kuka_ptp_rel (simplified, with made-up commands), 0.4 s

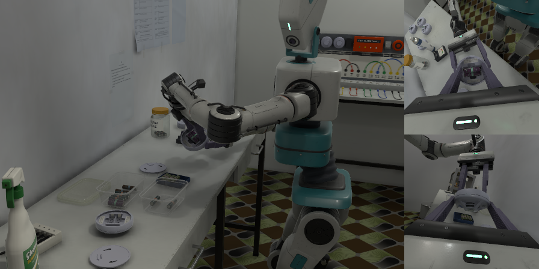R joints 26 33 -62 112 -12 6 -139, 414 108 123, 36 92 14, 91 -38 17, 102. L joints 83 57 -74 107 120 -76 98, 409 118 156, -13 -62 -77, -78 55 -31, 58. Torso joints 370. Base. Camera 0 1657 648, 23 -92 -30, -97 -25 2

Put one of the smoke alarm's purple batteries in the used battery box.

R: GRIP(92.0)
L: PTP_REL {A1 -0.33, A2 -0.36, A3 -0.21, A4 -0.02, A5 -0.36, A6 0.42, A7 0.08}
L: GRIP(18.2)
